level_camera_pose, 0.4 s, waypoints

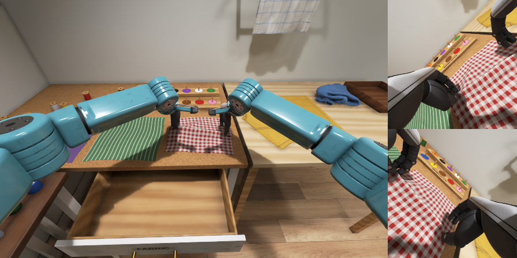R 117 415 501, 0 100 0, -2 0 100, 35, tips 15 22 125, 22 73 126, 4 71 125. L -70 412 504, 0 100 0, 2 0 -100, 0, tips 18 -47 120, 22 -62 125, 4 -56 124. Base. Head 0 40. Camera 1260, 0 64 76, 100 0 0
R529604375500600500498500600035t500500500i500500500m500500500 L482603376500600500502500400000t500500500i500500500m500500500 B500500500 E500500

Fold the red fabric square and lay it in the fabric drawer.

R529605373500600500498500600040t500498500i500501500m500504500 L483603376t501482491i498516494m500508496
